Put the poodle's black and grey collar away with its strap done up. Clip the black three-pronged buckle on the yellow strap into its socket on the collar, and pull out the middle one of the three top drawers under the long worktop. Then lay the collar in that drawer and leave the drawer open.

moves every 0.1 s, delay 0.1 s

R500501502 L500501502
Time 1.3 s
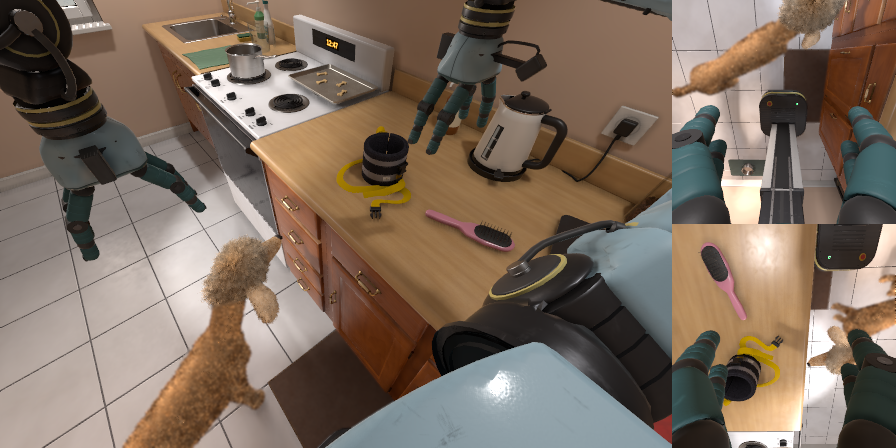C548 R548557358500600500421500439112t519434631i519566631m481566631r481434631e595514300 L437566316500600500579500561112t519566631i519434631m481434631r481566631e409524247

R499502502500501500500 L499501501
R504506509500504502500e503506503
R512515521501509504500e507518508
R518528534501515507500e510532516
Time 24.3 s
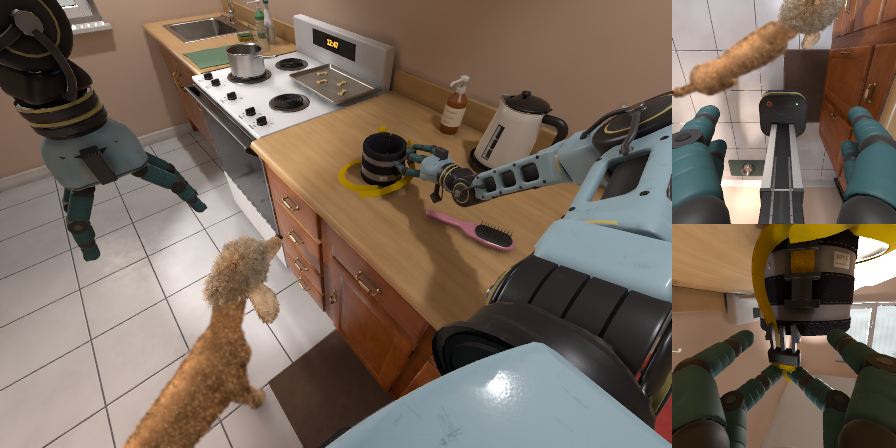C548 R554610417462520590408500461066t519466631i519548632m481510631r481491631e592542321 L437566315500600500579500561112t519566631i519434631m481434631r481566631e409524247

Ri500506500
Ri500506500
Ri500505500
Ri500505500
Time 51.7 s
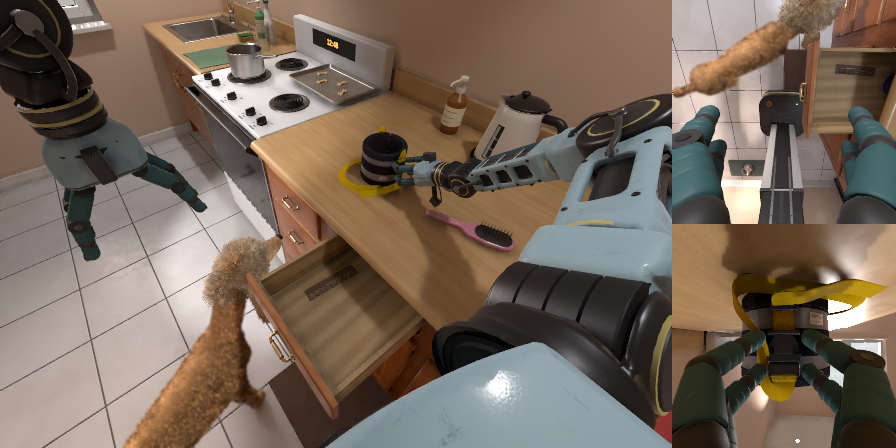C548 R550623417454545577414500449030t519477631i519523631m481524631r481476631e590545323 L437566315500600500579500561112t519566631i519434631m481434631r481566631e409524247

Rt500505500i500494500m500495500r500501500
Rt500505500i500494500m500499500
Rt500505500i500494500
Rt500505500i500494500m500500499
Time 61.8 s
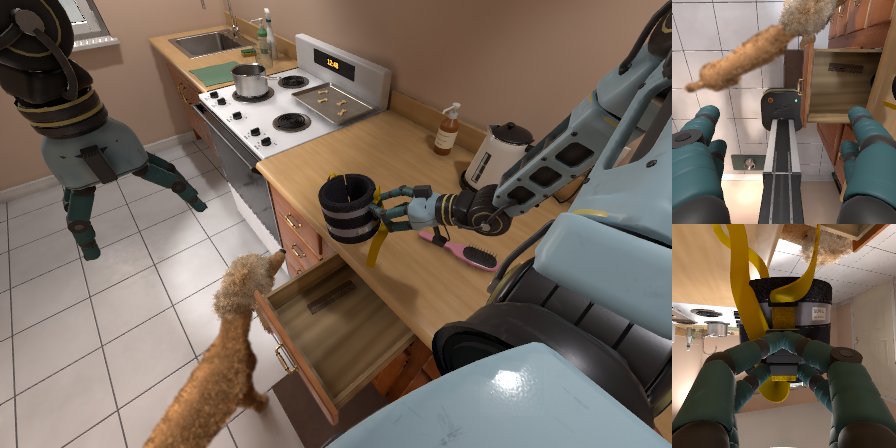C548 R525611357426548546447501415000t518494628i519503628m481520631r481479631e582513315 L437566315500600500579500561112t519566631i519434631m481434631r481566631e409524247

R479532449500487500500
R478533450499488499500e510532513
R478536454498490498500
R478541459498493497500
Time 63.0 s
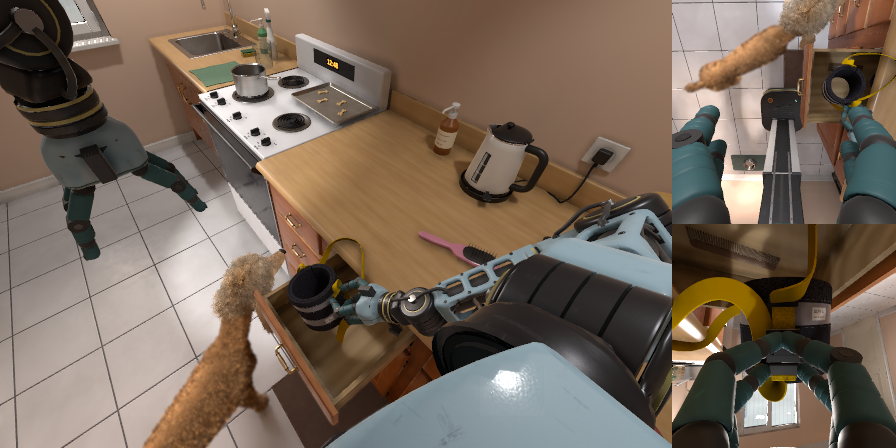C548 R504657331437564544443500418000t518494628i519503628m481520631r481479631e598570310 L437566315500600500579500561112t519566631i519434631m481434631r481566631e409524247

R490545502496513495500
R493541500496511496500
R500532497
R506524493499504499500
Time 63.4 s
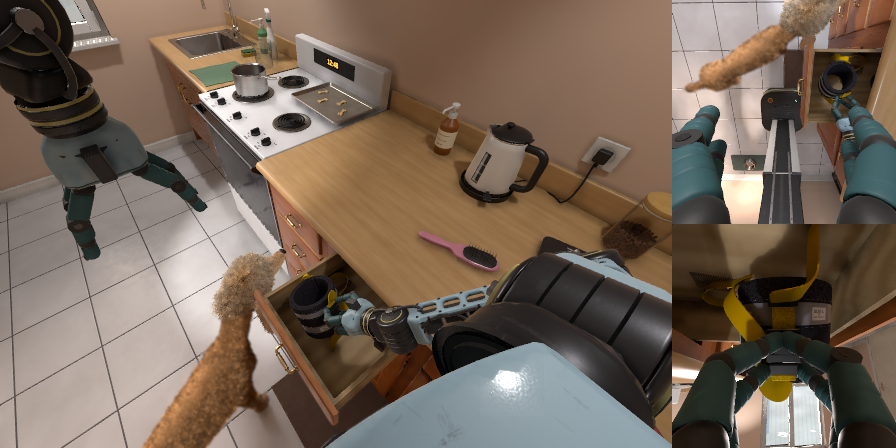C548 R501673331448570549431500427000t518494628i519503628m481520631r481479631e593589303 L437566315500600500579500561112t519566631i519434631m481434631r481566631e409524247

R511519490
R512517489
R513516489
R513517490
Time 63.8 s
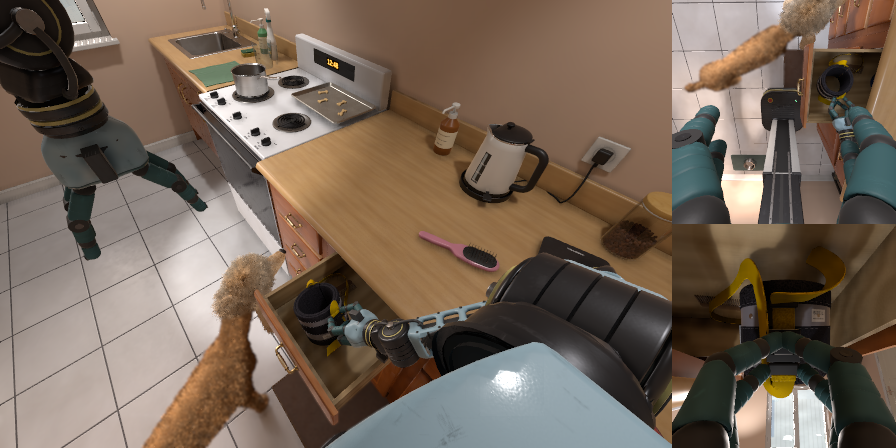C548 R504679328449570550430500429000t518494628i519503628m481520631r481479631e592593298 L437566315500600500579500561112t519566631i519434631m481434631r481566631e409524247

R513517490
R512516490
R511515490
R510515491
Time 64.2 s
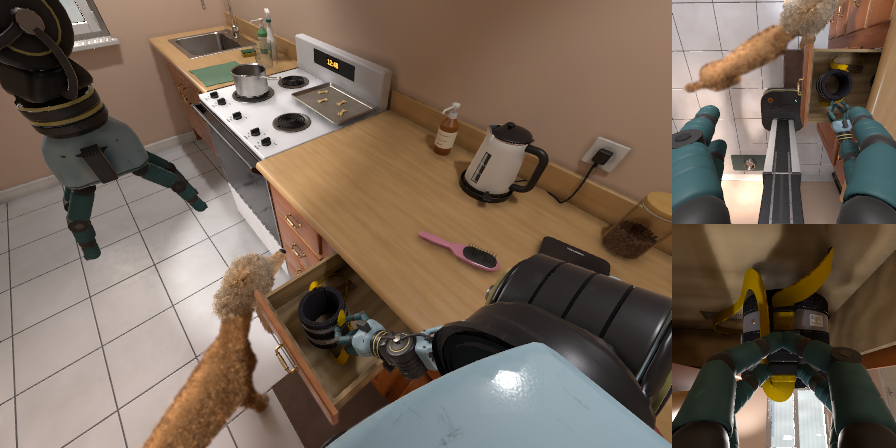C548 R509685324449570550430500429000t518494628i519503628m481520631r481479631e593594294 L437566315500600500579500561112t519566631i519434631m481434631r481566631e409524247

R510515492
R509514493
R508513494
R507511495
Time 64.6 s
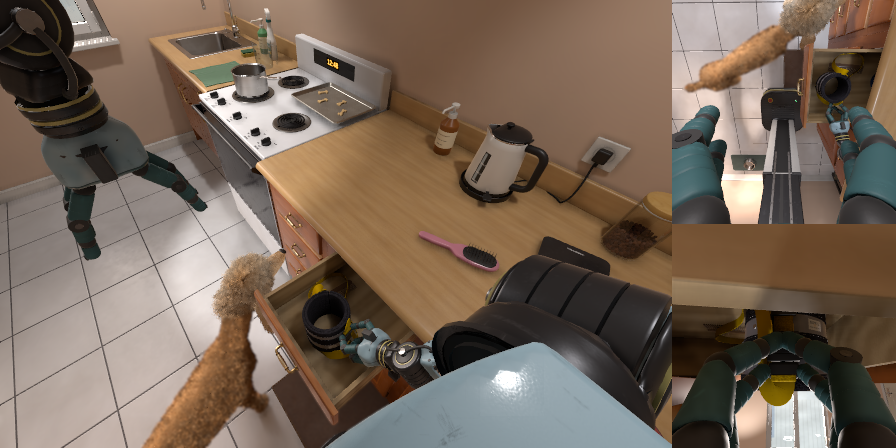C548 R512690320449570550430500429000t518494628i519503628m481520631r481479631e593596290 L437566315500600500579500561112t519566631i519434631m481434631r481566631e409524247

R505508497
hold
hold
R500502501
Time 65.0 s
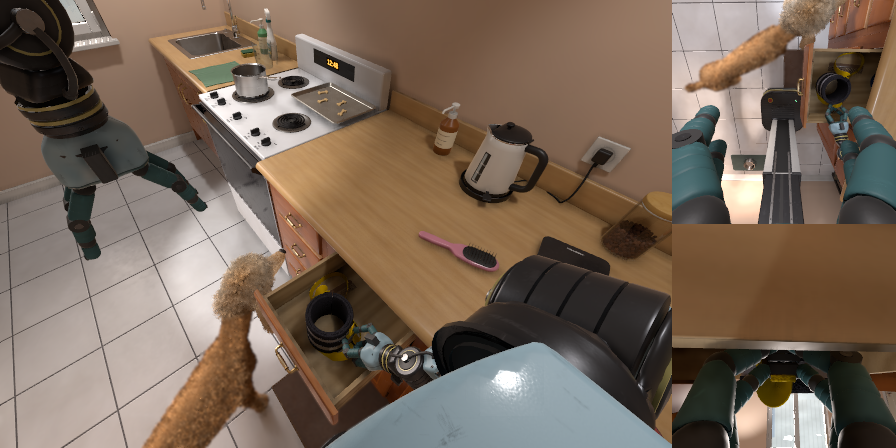C548 R513692319449570550430500429000t518494628i519503628m481520631r481479631e593597289 L437566316500600500579500561112t519566631i519434631m481434631r481566631e409524247

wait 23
Rt501519488i500471478m500459475r500541475
Rt501509495i500483489m500470486r500531486
Rt500490502i500508501m500493497r500508497
Rt500478503i500524503m500508500r500493500
Rt500478503i500526503m500510500r500492500
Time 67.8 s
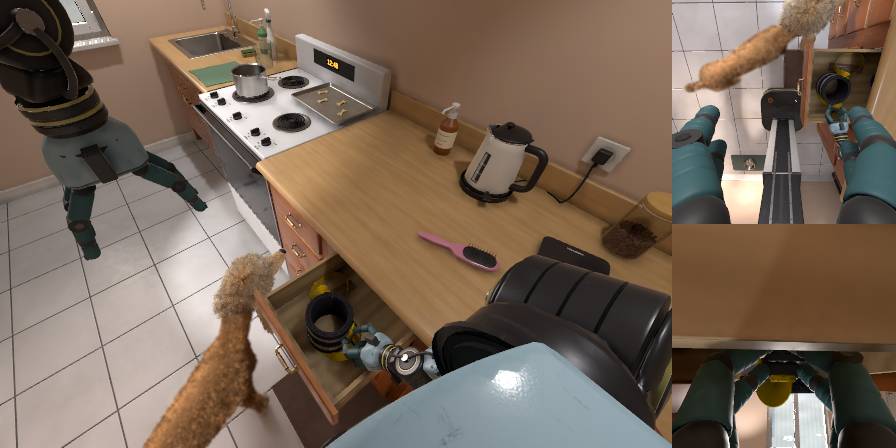C548 R513691319449570550430500429000t519490629i519505628m481521631r481477631e593597289 L437566316500600500579500561112t519566631i519434631m481434631r481566631e409524247

Rm500511500r500492499
Rt500494500i500510501m500506500r500495500
Rm500502500r500498500
R501499501
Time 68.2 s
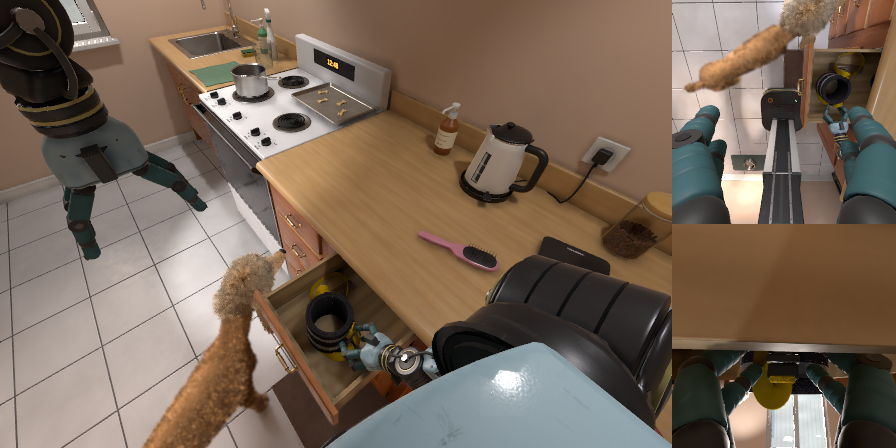C548 R513692319449570550430500429042t519471631i519529631m481530631r481470631e593597289 L437566316500600500579500561112t519566631i519434631m481434631r481566631e409524247

R503493499r500501500
R505484497499499500500m500499500
R507471496500497500500
R507459496500494500500
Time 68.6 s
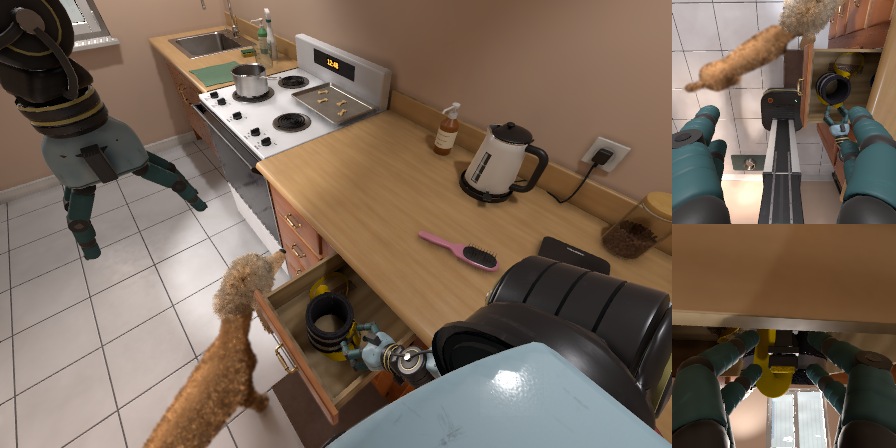C548 R514688318449570549430500428042t519470631i519529631m481530631r481470631e594595290 L437566316500600500579500561112t519566631i519434631m481434631r481566631e409524247

R505449498500488500500
R502446501500484500500
R499454503500484500500
R498467502500488501500
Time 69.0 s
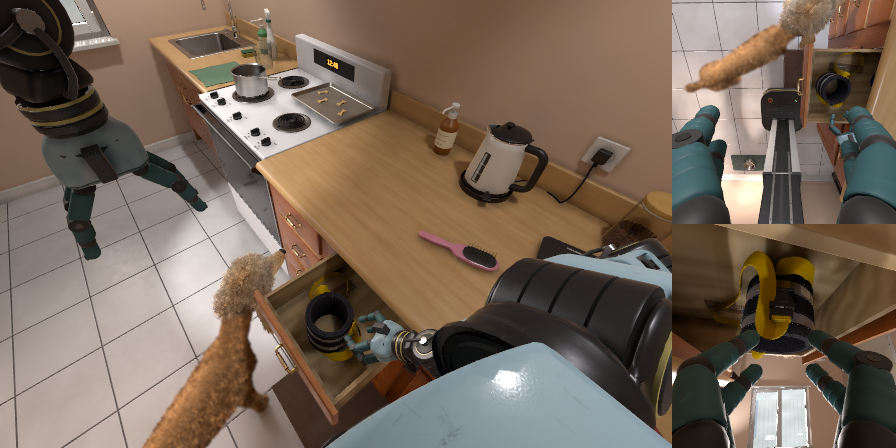C548 R516669317442571541442500418042t519470631i519529631m481530631r481470631e601576303 L437566316500600500579500561112t519566631i519434631m481434631r481566631e409524247

R498482502500493501500
hold
hold
hold
